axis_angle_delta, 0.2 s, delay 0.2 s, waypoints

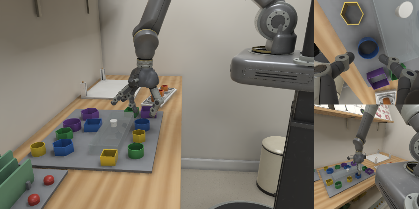R 480 173 94, 6 0 -100, 100 -4 6, 56, tips 0 -40 176, 30 124 157, 0 39 178, -30 121 160. Camera -11 1010 472, 43 -83 -35, -89 -46 -1

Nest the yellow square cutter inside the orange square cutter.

position: -1.8 14.8 0.0; rotation: 0.01 0.00 1.00 15.2; thumb: 0.0 0.0 0.0; index: 0.0 -0.1 0.1; middle: 0.0 0.0 0.0; ring: 0.0 0.4 -0.4
